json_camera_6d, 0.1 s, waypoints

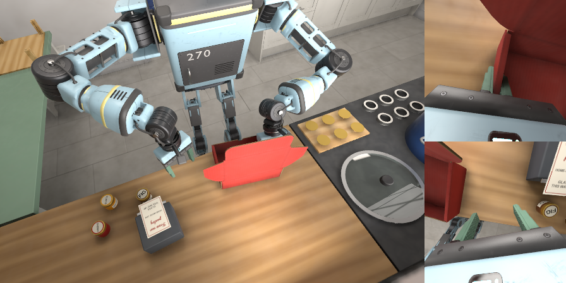R -104 83 761, 16 63 76, -72 60 -35, 76. L 240 74 857, 16 89 44, -98 20 -7, 9. Base. Camera 1629, -6 -56 -83
{"right": {"position": [-0.104, 0.083, 0.761], "rotation": [0.673, 0.493, -0.552, -0.723, 0.597, -0.347], "gripper": 0.076}, "left": {"position": [0.240, 0.074, 0.857], "rotation": [0.148, 0.417, -0.897, -0.977, 0.204, -0.066], "gripper": 0.009}, "base": [0.000, 0.000, 0.000]}

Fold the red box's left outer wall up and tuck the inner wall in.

{"right": {"position": [-0.161, 0.103, 0.753], "rotation": [0.771, 0.390, -0.504, -0.610, 0.679, -0.409], "gripper": 0.076}, "left": {"position": [0.239, 0.074, 0.857], "rotation": [0.152, 0.422, -0.894, -0.978, 0.195, -0.074], "gripper": 0.007}, "base": [0.000, 0.000, 0.000]}
